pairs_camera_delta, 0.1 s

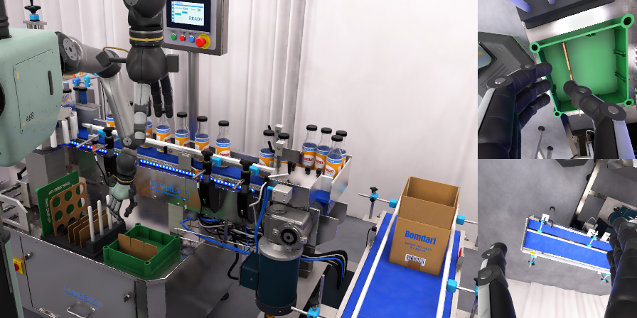R -172 -72 905, -4 91 41, 6 -41 91, 126, tips 0 -75 145, 23 74 147, 0 74 147, -23 74 147. L -450 216 1815, -17 90 41, 72 -17 68, 15, tips 0 17 145, 23 -15 147, 0 -16 147, -23 -16 147. Base. Camera 1146, 4 -91 -40

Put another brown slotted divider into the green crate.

R: position x=+0 y=+0 z=+0 rotation rx=+0.1 ry=+0.0 rz=-0.1 | L: position x=-23 y=-25 z=-6 rotation rx=+1.8 ry=+8.0 rz=+3.9 grip=+1 thumb thumb_x=+0 thumb_y=+0 thumb_z=+0 index index_x=+0 index_y=+0 index_z=+0 middle middle_x=+0 middle_y=-1 middle_z=+0 ring ring_x=+0 ring_y=-1 ring_z=+0 | base forward=+0 left=+0 turn_left=+0.0
